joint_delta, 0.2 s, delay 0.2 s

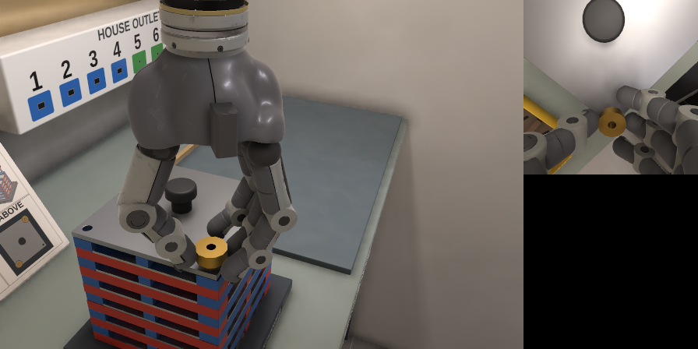R joints -16 19 22 104 -27 68 151, 481 291 201, 0 0 -100, -61 -79 0, 25, tips 0 -24 175, 30 14 176, 0 24 178, -30 14 175. Torso joints 764. Base. Camera 270 530 462, 47 -72 -51, -82 -57 4

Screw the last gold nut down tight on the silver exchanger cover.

R536503544504483500205513t500490500i500514501m500507500r500513501
